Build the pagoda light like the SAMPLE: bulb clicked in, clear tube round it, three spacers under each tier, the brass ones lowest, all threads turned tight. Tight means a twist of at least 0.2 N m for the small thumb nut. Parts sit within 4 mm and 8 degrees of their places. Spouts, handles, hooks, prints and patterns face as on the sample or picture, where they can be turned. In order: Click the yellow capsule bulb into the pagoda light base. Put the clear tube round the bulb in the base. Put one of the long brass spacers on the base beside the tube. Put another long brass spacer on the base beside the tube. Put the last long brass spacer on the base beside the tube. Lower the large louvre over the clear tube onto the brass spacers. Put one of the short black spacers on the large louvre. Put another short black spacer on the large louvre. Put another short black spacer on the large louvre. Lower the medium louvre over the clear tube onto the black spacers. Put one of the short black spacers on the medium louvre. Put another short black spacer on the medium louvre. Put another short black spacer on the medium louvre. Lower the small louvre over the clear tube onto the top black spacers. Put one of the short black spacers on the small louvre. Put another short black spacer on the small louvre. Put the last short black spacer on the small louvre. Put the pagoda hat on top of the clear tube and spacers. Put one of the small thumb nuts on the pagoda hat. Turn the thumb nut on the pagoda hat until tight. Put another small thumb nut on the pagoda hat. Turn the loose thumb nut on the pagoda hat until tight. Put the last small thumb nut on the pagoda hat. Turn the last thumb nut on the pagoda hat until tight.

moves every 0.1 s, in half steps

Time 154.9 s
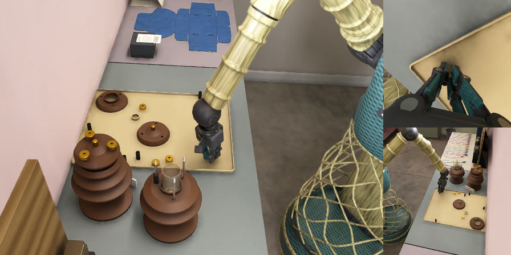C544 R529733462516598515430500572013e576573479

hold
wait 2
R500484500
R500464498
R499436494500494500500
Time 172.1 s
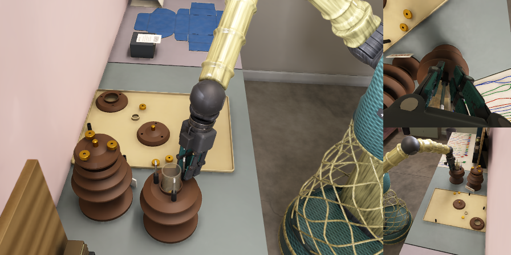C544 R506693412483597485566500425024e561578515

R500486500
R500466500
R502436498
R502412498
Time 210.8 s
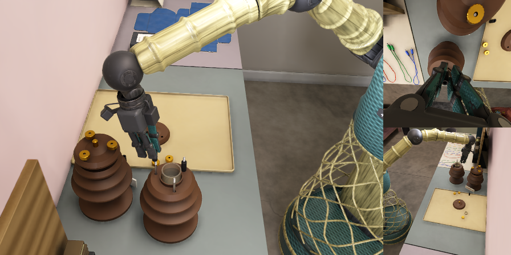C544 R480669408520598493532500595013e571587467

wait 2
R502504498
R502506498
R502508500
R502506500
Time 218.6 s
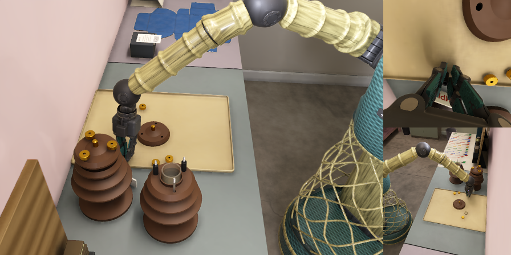C544 R455733462494598479596500472013e554605480

hold
hold
R502482500
R502462500500496502500
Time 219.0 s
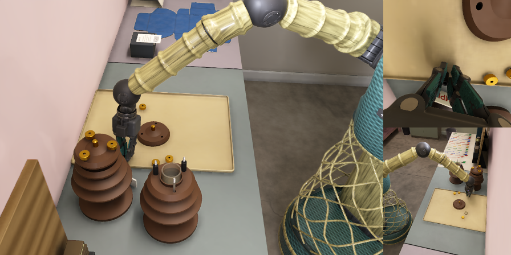C544 R455732461494598479596500472013e555604480

R503430496500478500500
R505408493500458500500
R508396487502442500500
R512398482500432500500
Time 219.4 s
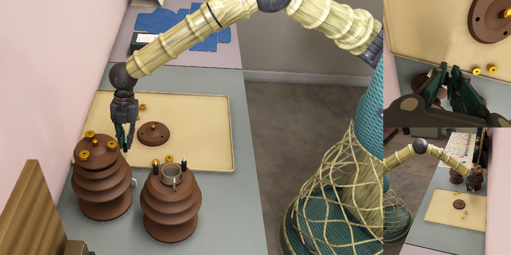C544 R456714460499598479600501500013e558594484

R515404474500426498500
R518412471500424498500
R518420467500426498500
R521428463500428498500
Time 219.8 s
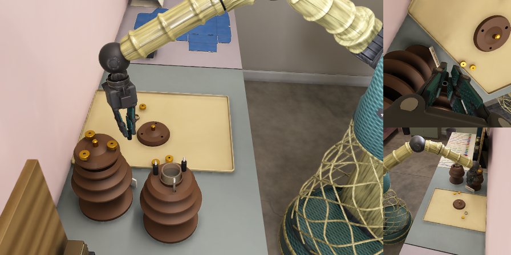C544 R459695454511598482585500553013e560589488

R524434460500428500500
R525438456500426500500
R527442454500426500500
R529448453500428498500
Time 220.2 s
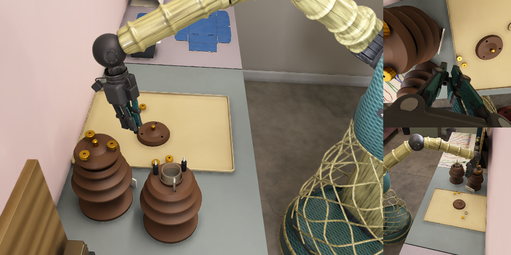C544 R465681445519598491545500590013e562587487

R530452451500428498500
R530456449500428500500
R533460445500428500500
R533464441500428500500
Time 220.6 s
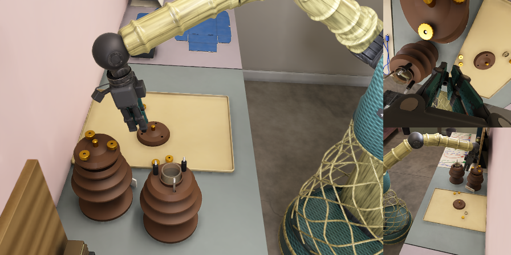C544 R471671434521598502491500600013e565585482

R534468439500428500500
R536472438500428500500
R537474436500428500500
R539476434500428500500
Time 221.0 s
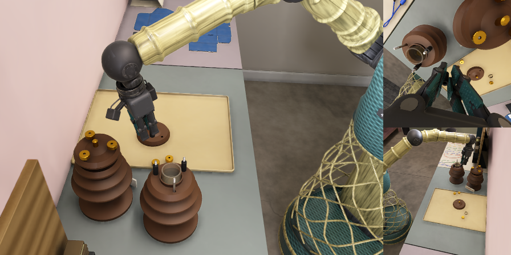C544 R479665420517598513440499580013e569584474

R540480430500428500500
R543486425500428500500
R546492419500428500500
R548500416500428500500
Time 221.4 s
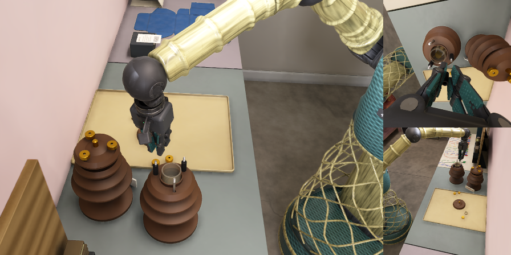C544 R488662404507598520407499537013e575583466

R549514414500434500500
R545526421500444500500
R528534448500466500500
R512532480
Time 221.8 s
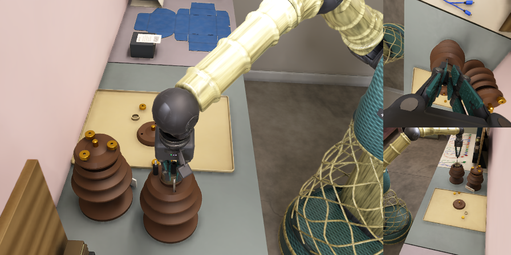C544 R496666388498597523400499497013e580584459

R502520498
R500506502
hold
hold
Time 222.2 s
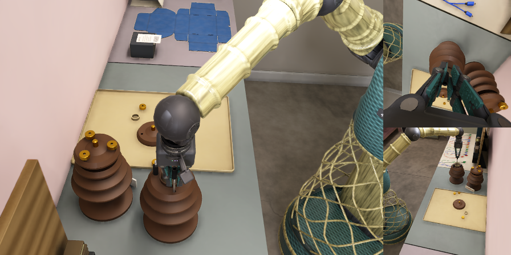C544 R497669388498598522400499497013e580585458

hold
hold
R500500500
R500504500
R502508500
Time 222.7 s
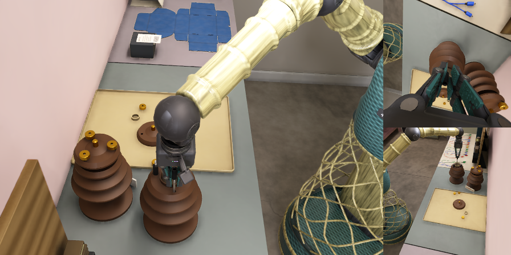C544 R497670388498598522400499497013e580585458

R502510500
R500508500
R500506500
R500506500
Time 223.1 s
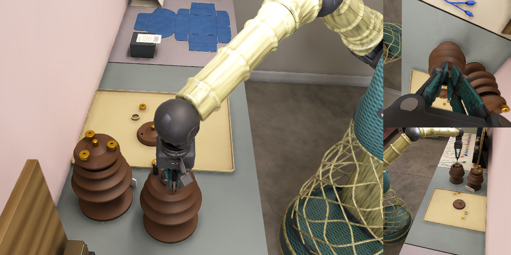C544 R497671388498598522400499497013e579585458

R502508500
hold
hold
R500500500
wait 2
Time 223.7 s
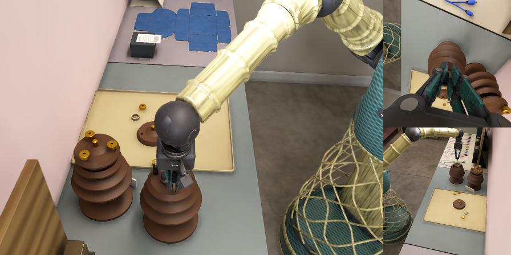C544 R497673388498598522400499497013e579586458

R500508498
R500520498
R500538500
R502548500
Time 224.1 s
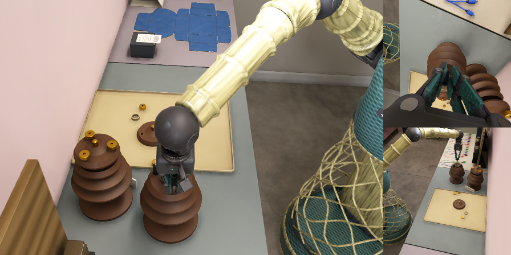C544 R497677388498598522400499497013e578587457

R502540500
R500524500
R500510500
R500504500
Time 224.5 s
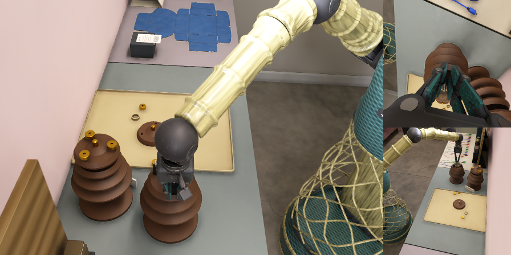C544 R497683388498598522400499497013e577589457

hold
R502500500
R502500500500500498511
hold
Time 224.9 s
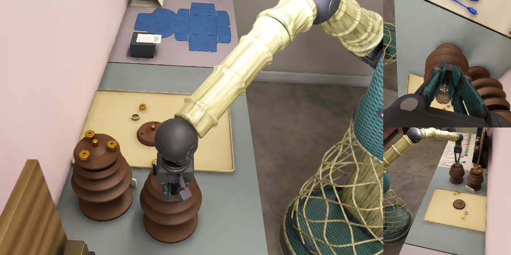C544 R497684388499598522400500497024e577590457

hold
hold
hold
hold
R500484500
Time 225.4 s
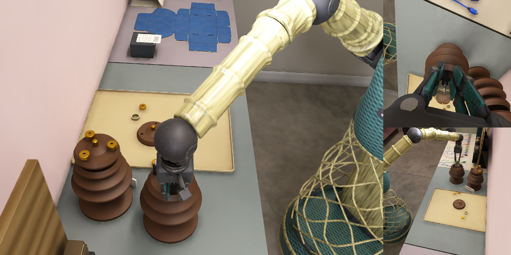C544 R497683388499598522400500497024e577590457

R500466500
R500438500
R499420506
R494426533498498500500
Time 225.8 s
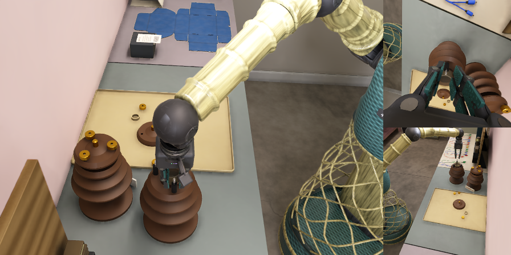C544 R496670389499598522400500497024e579585458

R488452565498496500500
R481478590496494499500
R479498600496494499500
R479512602496494499500
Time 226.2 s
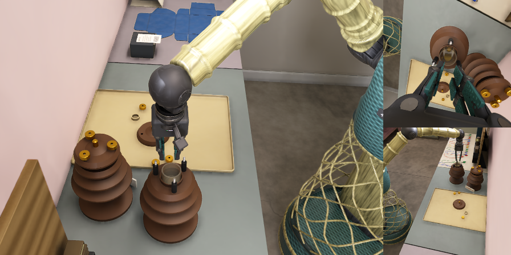C544 R492666408498598519400500493024e579575472

R479518602496492499506
R481524602494490499500
R481528602494490501500
R479532600494492499500
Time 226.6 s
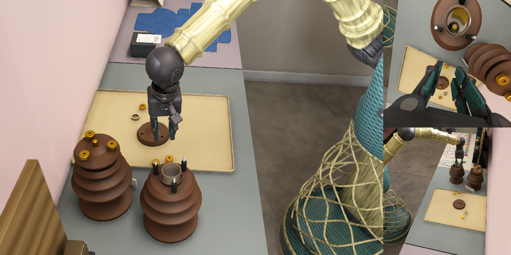C544 R488672431497599514401500486030e576568490

R480534598494492499500
R480538596496490499500
R482540594494490499500
R480542594494490499500
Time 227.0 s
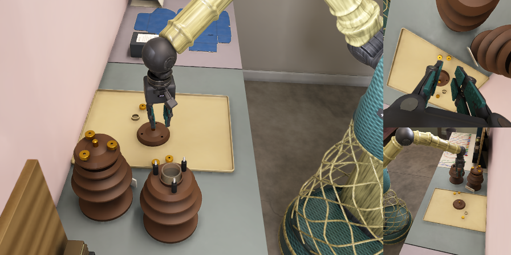C544 R484681452498600509402500479030e571567506

R480546594494490499500
R483550592494492499500
R483554588494492499500e475522577
R484558586496492499500e474528572
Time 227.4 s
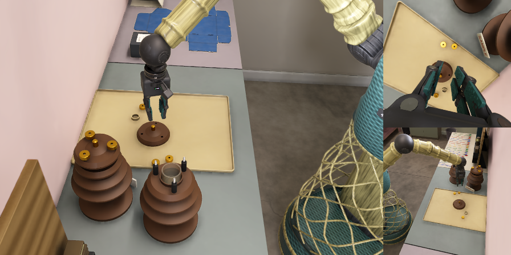C544 R480693472498600505404500472030e566571523

R484562583496492499500
R486568577496492497500
R485572570496492499500
R487580559496494499500
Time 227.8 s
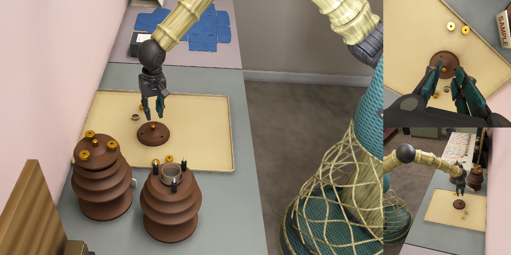C544 R476708488499600501406500466030e560579537

R491578545496494499500
R497560526
R500538508
R502518500
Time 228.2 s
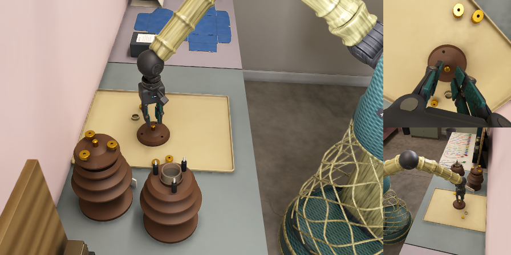C544 R475720493500600500407500464030e556586541

hold
hold
R500508500
R500518498
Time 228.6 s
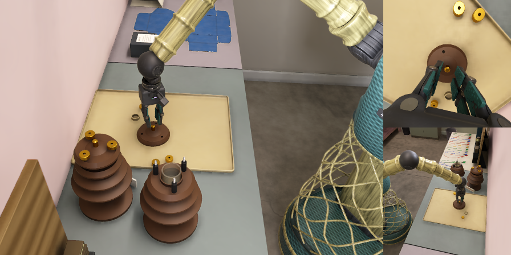C544 R475722493500600500407500464030e555587540

R502534498
R502542500
R500536500
R500520500500500500487
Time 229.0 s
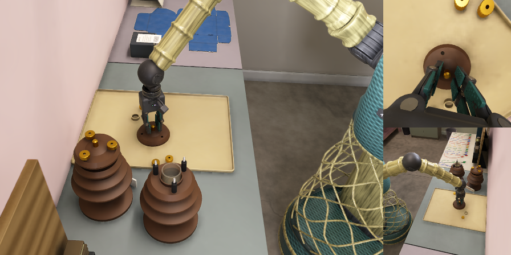C544 R475730493500600500407500464030e552591539

R502510498
hold
hold
R500500500500500500483
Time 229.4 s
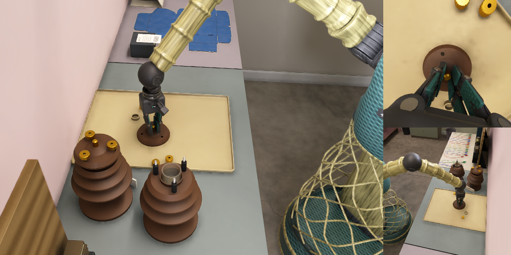C544 R475731493500600500407500464014e552592538

hold
hold
hold
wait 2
R500484500
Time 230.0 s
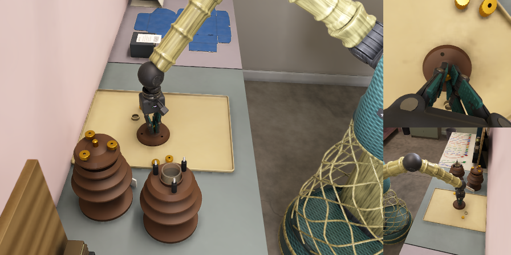C544 R475731493500600500407500464009e552592538

R500466498
R504436491500504500500
R508412479500508500500
R509400463500512500500
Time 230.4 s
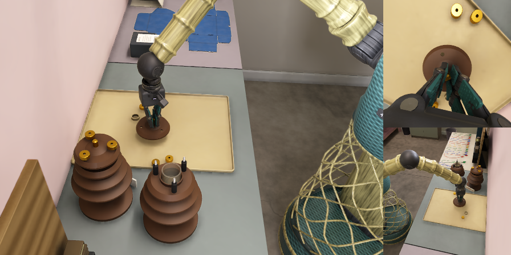C544 R476719491500600500406500467009e556585539

R511404451502514500500
R513412441502516500500
R515416434500516500500
R516418428500518500500
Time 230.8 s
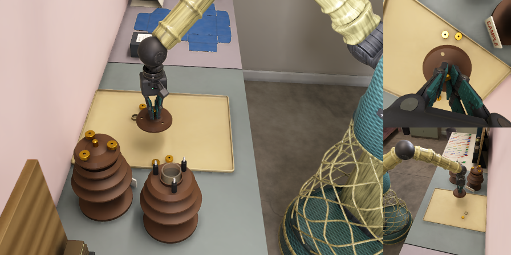C544 R478699479499600500402499478009e563574531

R516422424500518498500
R517428420500520500500e523472455
R518434418500520500500e523476451
R518436416498520500500
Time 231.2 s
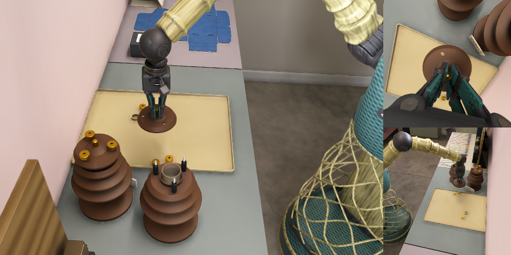C544 R482683462500600501400500493009e569567521

R519438412500520500500
R521442410500520500500
R521446408500520500500
R519450408500520500500
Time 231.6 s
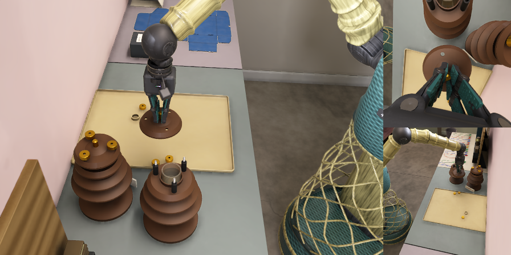C544 R486670443500600501400500508009e575564507

R520454406500518500500
R520460404500518500500
R523464401500518500500
R523476399498516500500
